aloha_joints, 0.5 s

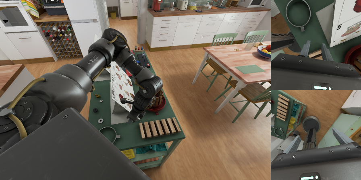R joints 136 38 -85 140 -81 48 -162, 321 -216 494, 0 0 -100, 0 -100 0, 110. L joints 91 28 -124 120 -74 -5 100, 369 282 123, -17 24 -96, 97 18 -13, 38. Torso joints 921. Base. Head 38 46. Camera 113 50 737, 54 43 -72, 62 -78 0
[1.591, 0.484, -2.165, 2.089, -1.291, -0.088, 1.737, 0.35, 2.367, 0.658, -1.475, 2.438, -1.408, 0.845, -2.824, 1.00, 0.921, 0.000, 0.000, 0.000, 0.670, 0.811]

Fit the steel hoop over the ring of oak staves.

[1.450, 0.455, -2.229, 2.240, -1.300, -0.258, 2.395, 0.35, 2.369, 0.657, -1.475, 2.433, -1.410, 0.847, -2.829, 1.00, 0.919, 0.000, 0.000, 0.000, 0.669, 0.811]
